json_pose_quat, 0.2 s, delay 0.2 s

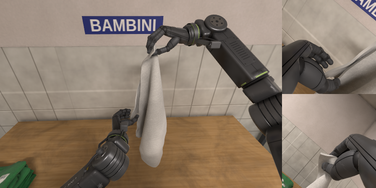R 545 -124 1412, -4 71 -70, -3 70 71, 0, tips 15 39 102, 13 50 105, 3 47 104, -11 43 102, -23 45 92. L 547 -57 1185, 62 -77 -14, -78 -63 0, 30, tips 13 -20 104, 18 -62 105, 3 -64 105, -10 -64 102, -23 -66 91. Base. Head -10 30. Camera 144 -17 1510, 85 -15 -50, -18 -98 0
{"right": {"position": [0.545, -0.124, 1.412], "rotation": [0.011, 0.023, -0.922, -0.386], "gripper": 0.000, "thumb": [0.015, 0.039, 0.102], "index": [0.013, 0.050, 0.105], "middle": [0.003, 0.047, 0.104], "ring": [-0.011, 0.043, 0.102], "little": [-0.023, 0.045, 0.092]}, "left": {"position": [0.547, -0.057, 1.185], "rotation": [0.283, 0.680, -0.326, 0.592], "gripper": 0.030, "thumb": [0.013, -0.020, 0.104], "index": [0.018, -0.062, 0.105], "middle": [0.003, -0.064, 0.105], "ring": [-0.010, -0.064, 0.102], "little": [-0.023, -0.066, 0.091]}, "base": [0.000, 0.000, 0.000], "head": [-0.176, 0.523]}

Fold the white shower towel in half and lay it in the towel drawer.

{"right": {"rotation": [0.011, 0.023, -0.923, -0.385], "thumb": [0.016, 0.061, 0.089], "index": [0.017, 0.030, 0.097], "middle": [0.004, 0.041, 0.101]}, "left": {"gripper": 0.026, "thumb": [0.013, -0.027, 0.103], "index": [0.018, -0.058, 0.104], "middle": [0.003, -0.061, 0.105], "ring": [-0.010, -0.058, 0.102], "little": [-0.023, -0.060, 0.091]}, "head": [-0.178, 0.525]}
